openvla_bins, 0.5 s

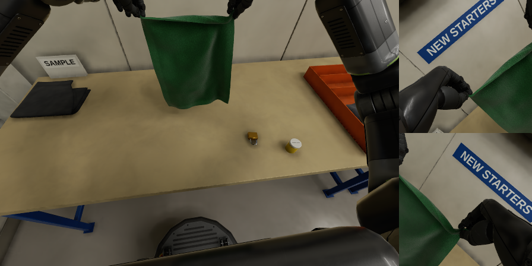R 89 -319 422, -21 14 97, -36 -93 5, 0, tips 11 37 125, 22 51 126, 1 53 128, -13 47 122, -28 48 109. L -152 -293 402, 8 11 99, -14 98 -10, 0, tips 13 -52 121, 23 -53 125, 3 -55 125, -13 -50 121, -27 -51 109. Base. Head -8 52. Camera 586, 1 -59 -81

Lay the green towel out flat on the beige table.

129 128 128 128 128 128 0 128 128 128 128 128 128 128 128 128 128 128 128 128 128 128 129 128 128 128 128 128 0 128 128 128 128 128 128 128 128 128 128 128 128 128 128 128 130 142 128 128 128
